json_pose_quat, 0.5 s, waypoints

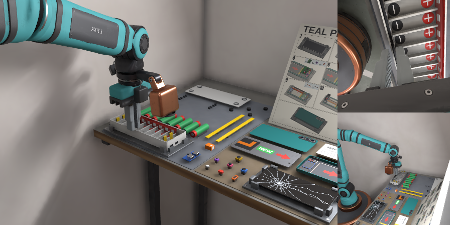R 577 -169 849, 0 0 -100, 81 -58 0, 10. Camera -405 -367 1337, 90 10 -41, 10 -100 -2
{"arm": {"position": [0.577, -0.169, 0.849], "rotation": [0.002, 0.889, 0.458, 0.002], "gripper": 0.010}}

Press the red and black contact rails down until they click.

{"arm": {"position": [0.604, -0.186, 0.856], "rotation": [0.001, 0.889, 0.458, 0.002], "gripper": 0.047}}
